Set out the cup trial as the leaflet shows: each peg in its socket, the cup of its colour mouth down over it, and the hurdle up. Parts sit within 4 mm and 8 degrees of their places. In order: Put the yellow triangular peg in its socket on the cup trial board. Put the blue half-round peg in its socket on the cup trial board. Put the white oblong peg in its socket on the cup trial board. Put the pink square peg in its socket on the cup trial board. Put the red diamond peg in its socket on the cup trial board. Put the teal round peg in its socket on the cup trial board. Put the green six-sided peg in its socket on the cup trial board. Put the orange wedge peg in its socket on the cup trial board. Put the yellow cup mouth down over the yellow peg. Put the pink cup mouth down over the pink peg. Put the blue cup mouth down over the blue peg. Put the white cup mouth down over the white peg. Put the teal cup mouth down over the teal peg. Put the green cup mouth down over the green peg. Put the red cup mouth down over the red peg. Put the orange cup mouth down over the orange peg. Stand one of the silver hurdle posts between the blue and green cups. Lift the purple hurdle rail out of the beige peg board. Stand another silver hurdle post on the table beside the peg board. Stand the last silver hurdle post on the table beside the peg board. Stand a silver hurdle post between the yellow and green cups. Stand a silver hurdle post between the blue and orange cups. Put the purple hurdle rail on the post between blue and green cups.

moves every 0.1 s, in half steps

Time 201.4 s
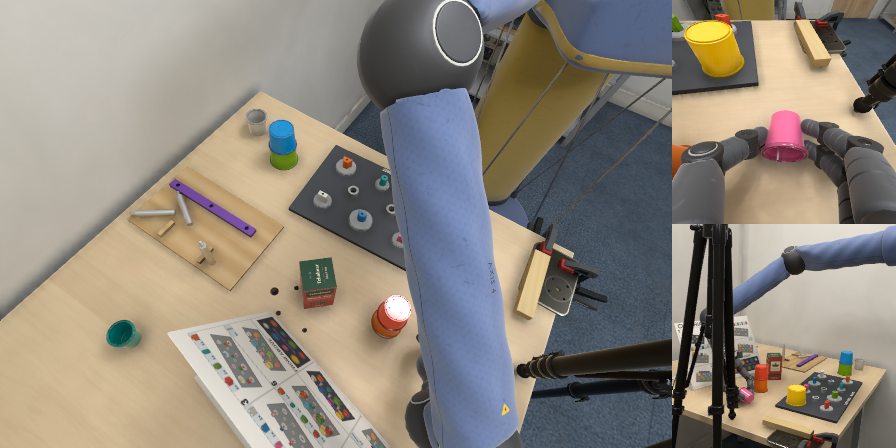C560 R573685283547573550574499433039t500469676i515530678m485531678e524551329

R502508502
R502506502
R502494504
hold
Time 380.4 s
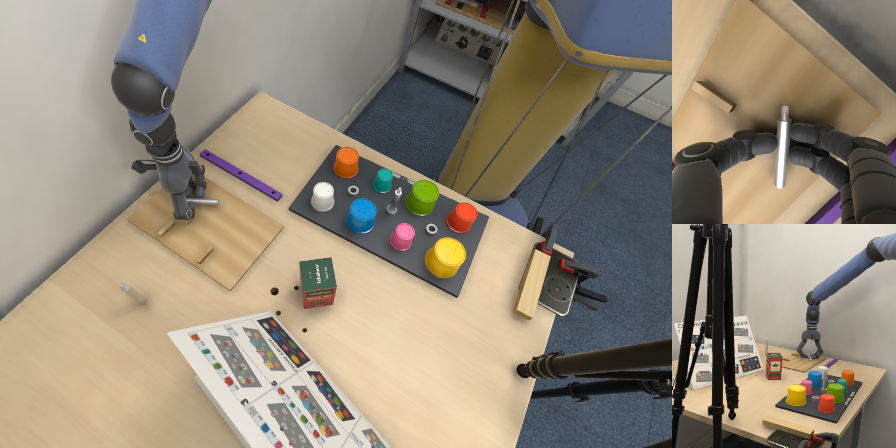C560 R422690369501600500498500600012t500481658i515516660m485515660e474531436

R502472502
R502456500500500502500
R500442496500500506500
R494440484500500516500
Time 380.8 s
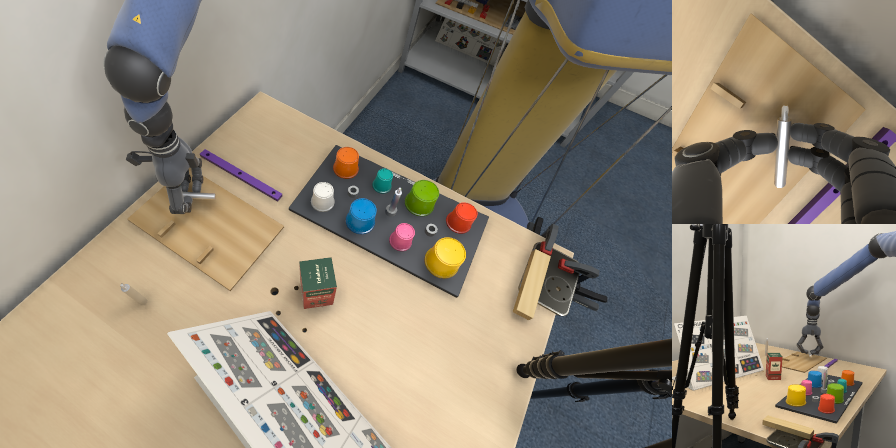C560 R422682369498600500498500600012t500481658i515516660m485515660e474525439

R487444468501500526500
R487458462501500532500
R485470460499500536500
R485478462499500536500
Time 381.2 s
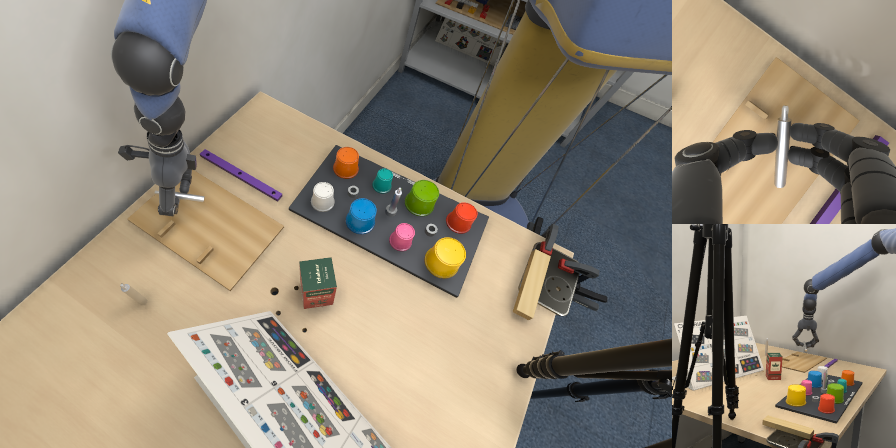C560 R418672361475597500498500600012t500481658i515516660m485515660e474522441

R487480464499500536500
R489482466499500536500
R489484468499500536500
R489488470501500536500
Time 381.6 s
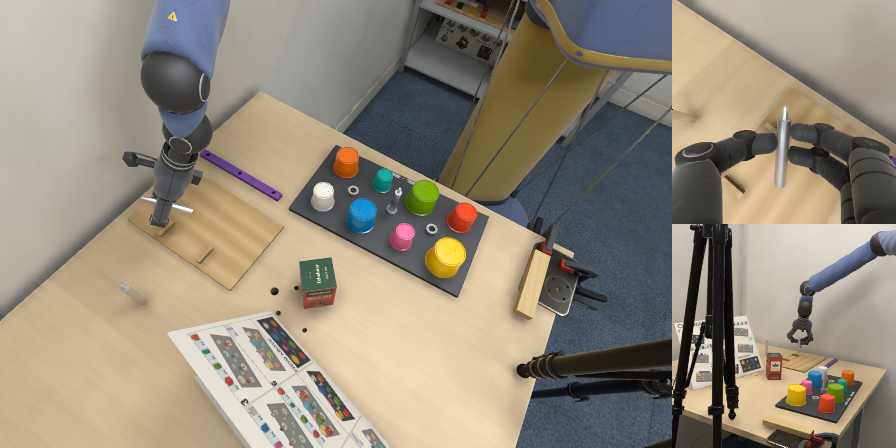C560 R414668353451587499498500600012t500481658i515516660m485515660e474525439

R489490470501500538500
R491490470499500538500
R491492472499500538500
R491492474499500538500
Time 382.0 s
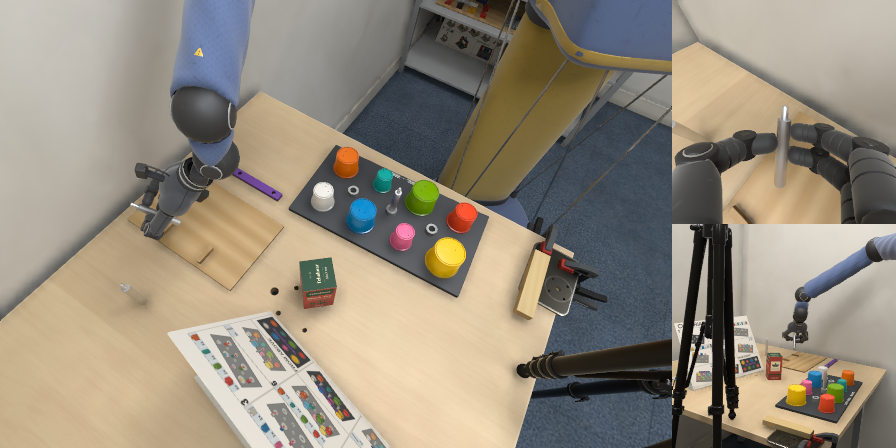C560 R411666346429570499498500600012t500481658i515516660m485515660e474533434

R491494474499500538500
R492496476499500540500
R492496476499500540500
R491498474499498538500
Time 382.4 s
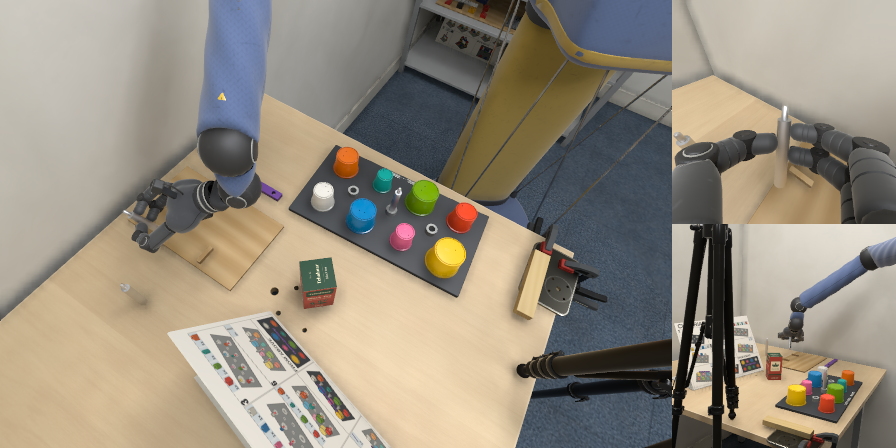C560 R408665340412548498498500600012t500481658i515516660m485515660e475543427

R492502476501498538500
R492504480499500536500
R496508484499500532500
R498510488499498528500
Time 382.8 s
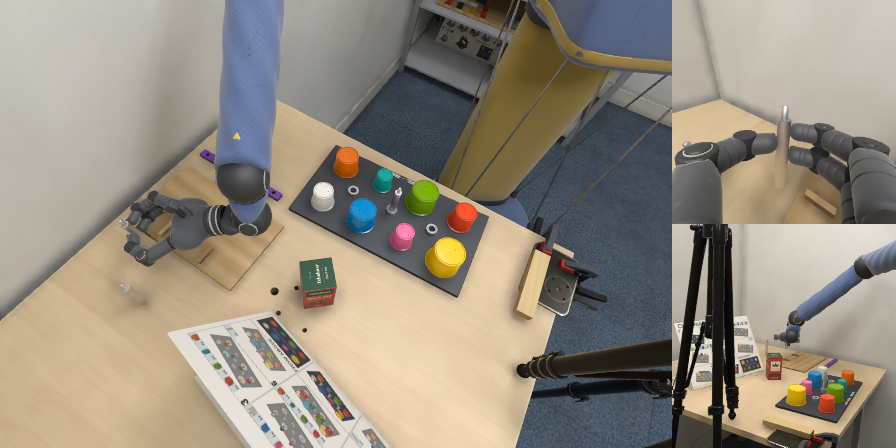C560 R405665334403525498498500600011t500481658i515516660m485515660e477554421

R498514490498498524500
R498520494500498522500
R500526494500498520500
R500526496498498516500
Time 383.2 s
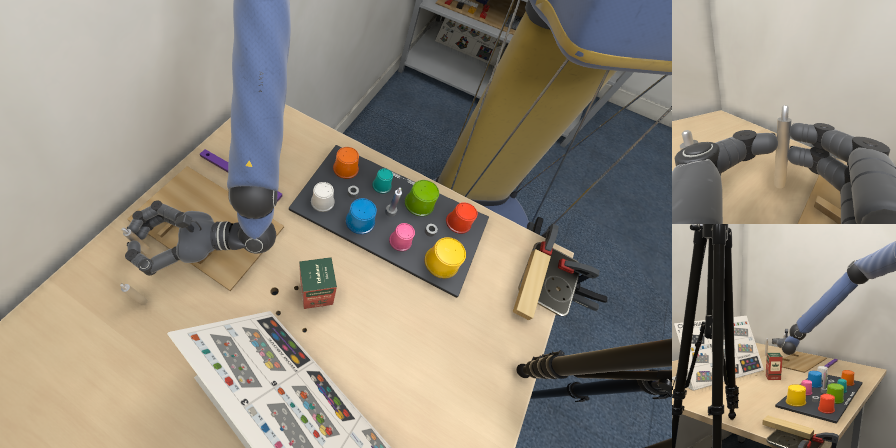C560 R404670333400508498498500600011t500481658i515516660m485515660e480561412

R502526498498500512500
R502520502500500508500
R502512502500500504500
R502502502500500502500
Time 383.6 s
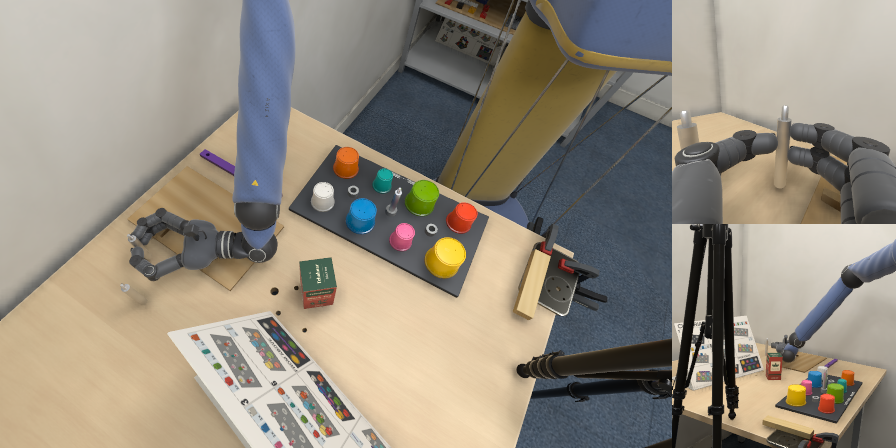C560 R404675332400502498498500600011t500481658i515516660m485515660e482566406

hold
hold
hold
R502498502
R502500502
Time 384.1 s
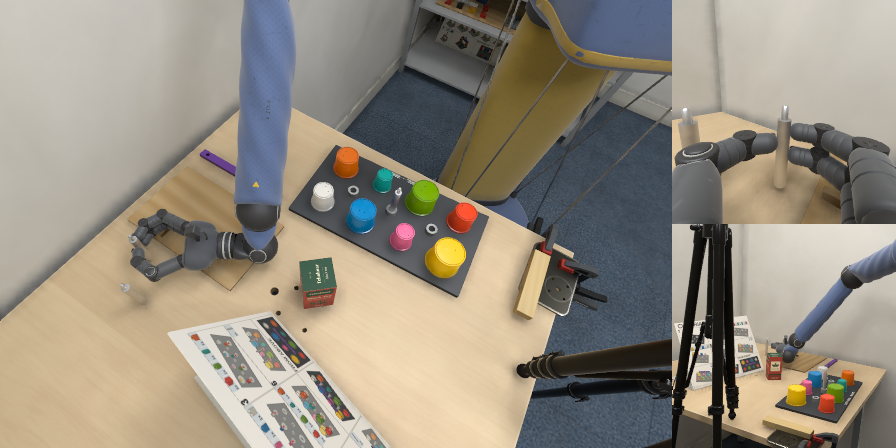C560 R404676332400502498498500600011t500481658i515516660m485515660e482566406

R502502502
R502502502
R502500502
R502500502t500502499
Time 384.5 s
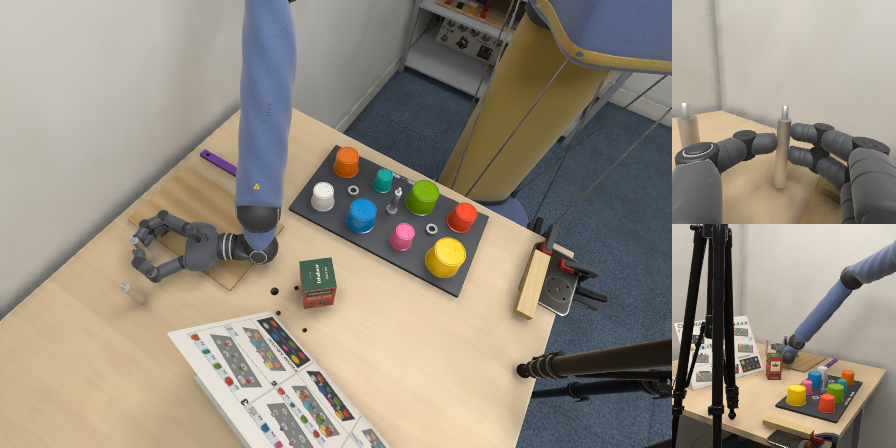C560 R404677332400502498498500600011t500481658i515516660m485515660e483567405

hold
R502498500
Rm500498500
R502498502
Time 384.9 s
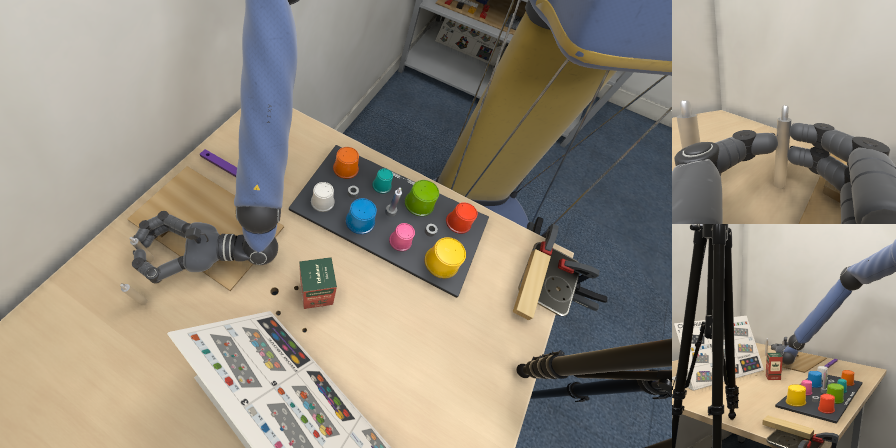C560 R404678332400502498498500600012t500481658i515515660m485515660e483567405

R502498502
R502496502
hold
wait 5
Ri500499500
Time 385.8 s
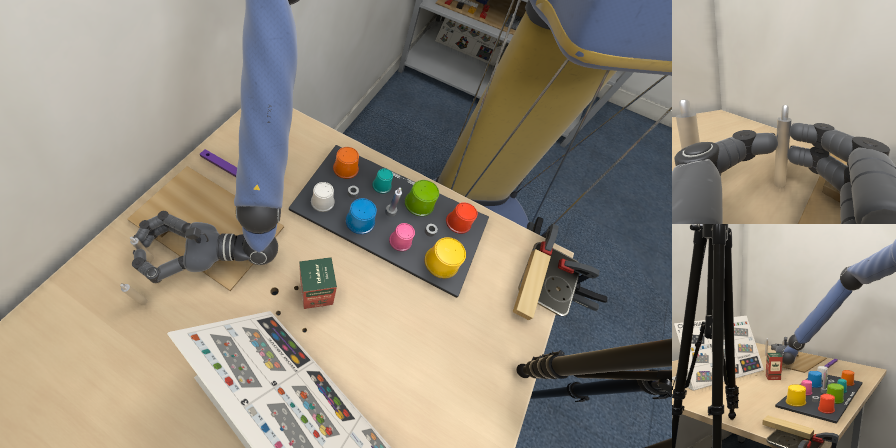C560 R404678332400502498498500600012t500481658i515515660m485515660e483567405

Rt500501500
Rm500499499
hold
Rt500501500i500499500m500499500
Rt500499500i500501500m500501500
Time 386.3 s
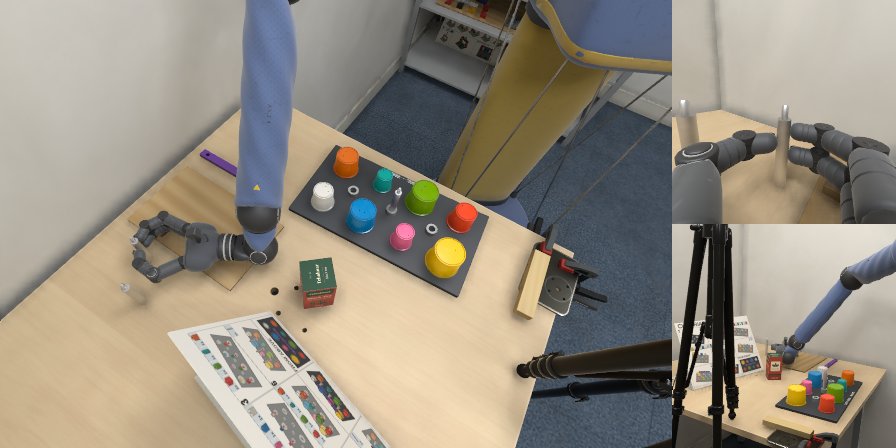C560 R404678332400502498498500600013t500481659i515516660m485516661e483567405

Rt500498499i500502499m500502500
Ri500502500
hold
Rt500497500i500504500m500505500
Rt500495501i500507500m500508500
Rm500507500
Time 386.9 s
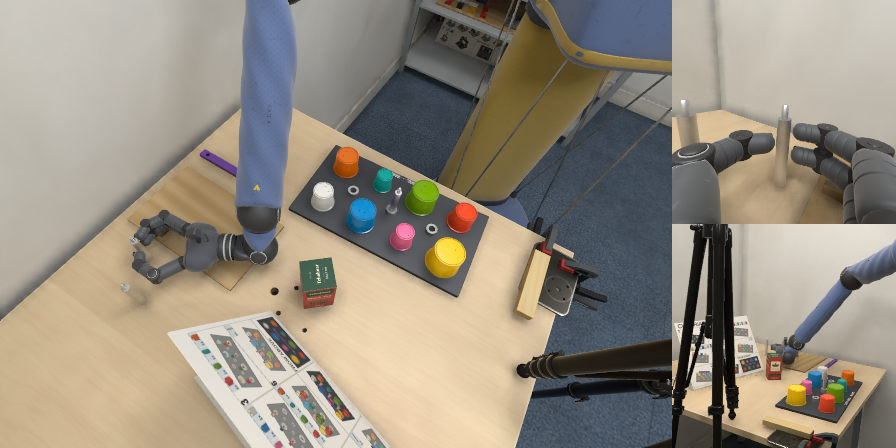C560 R404678332400502498498500600021t500477658i515521660m485521660e483568405

hold
Rt500499500
hold
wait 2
R506488502500500498500t500499500i500501500m500501500
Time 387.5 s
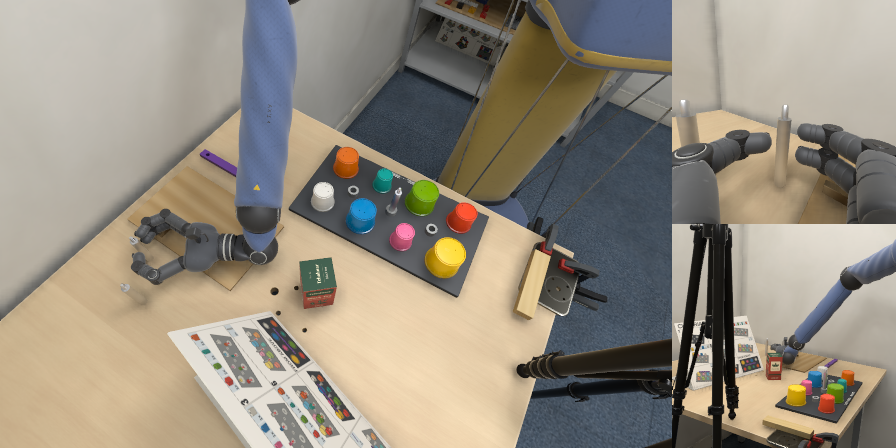C560 R404678332400502498498500600028t500474659i515524660m485525661e483568405

R512478502500500492500
R516466504500500486500
R520458504500500482500
R522458504500500482500
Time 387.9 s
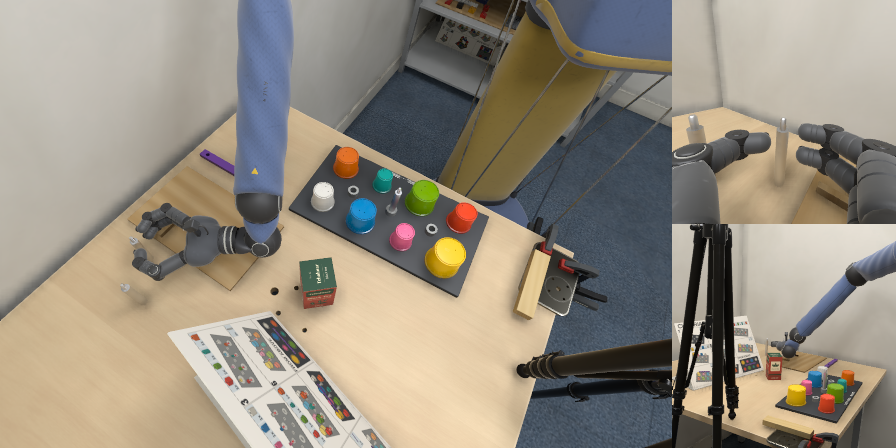C560 R407672332401511498498500600030t500473659i515525660m485526661e480561413

R520462504500500484500
R518468502500500486500
R516470502500502486500
R516472504502502484500
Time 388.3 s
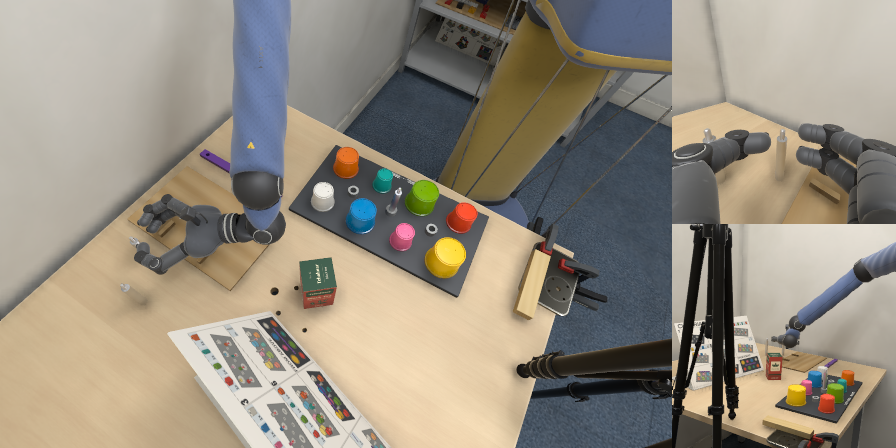C560 R411665332403523497497500600030t500473659i515525660m485526661e478557422

R514470506502502480500
R514468506499502474500
R514470508499504470500
R514470510501506462500
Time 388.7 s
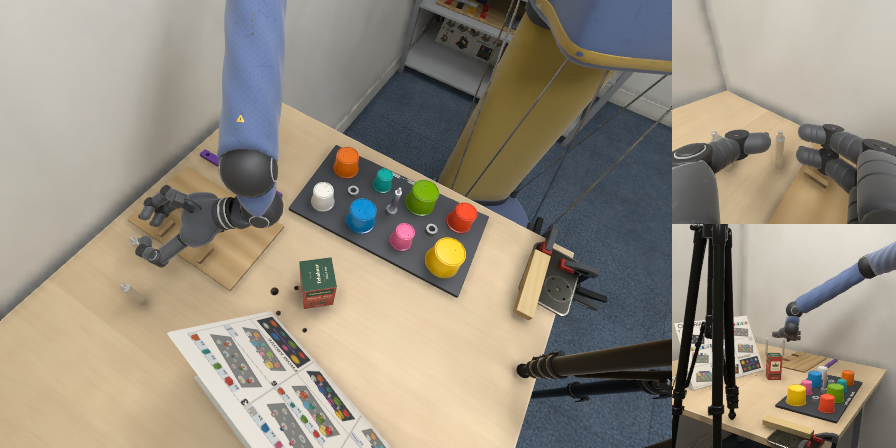C560 R414660333408540498498501600030t500473659i515525660m485526661e476551426

R514470512501506454500
R512472512501508452500
R510476512501508452500
R508476512499510450500
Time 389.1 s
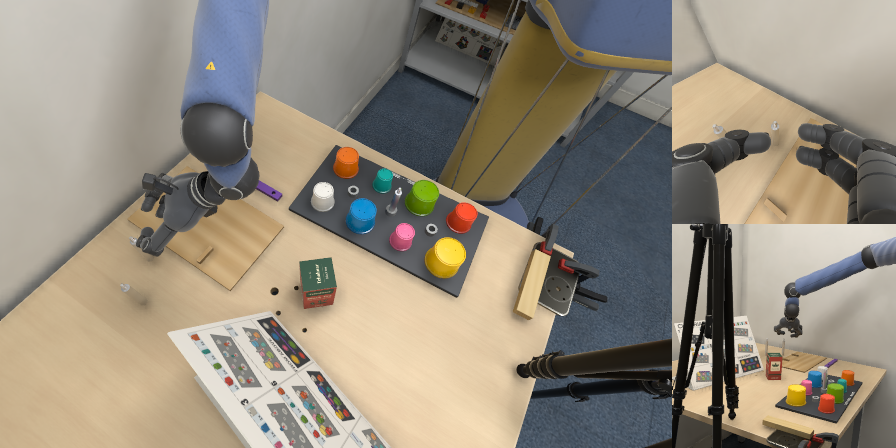C560 R417656336427569502502500600030t500473659i515525660m485526661e475538430

R508476512497512450500
R508478510495514452500
R506478512495518452500
R508480512495522452500
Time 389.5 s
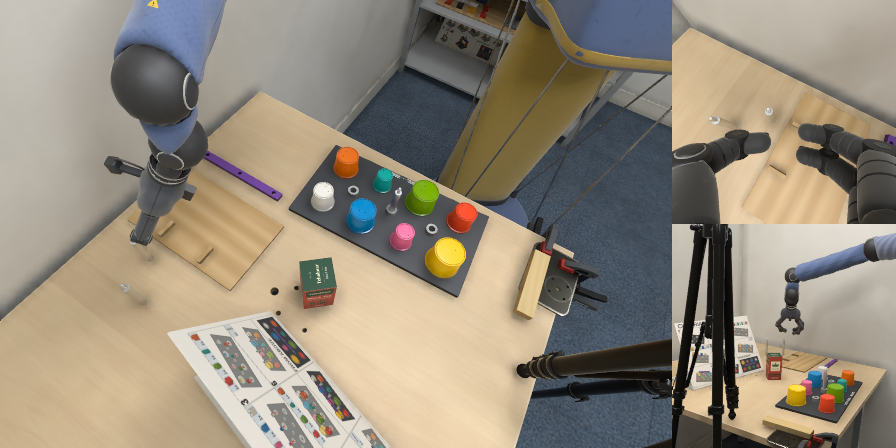C560 R419652338456590505513500599030t500473659i515525660m485526661e474531432

R506478510491524452500
R506480512489526456500
R506480512487528460500
R506484510489524468500
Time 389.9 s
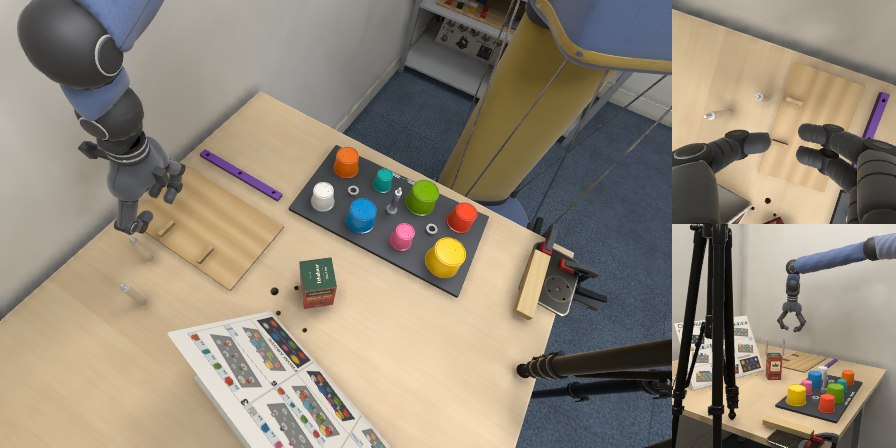C560 R421649340488599503532501595030t500473659i515525660m485526661e474530432

R504486508492518476500
R502492506496510486500
hold
hold
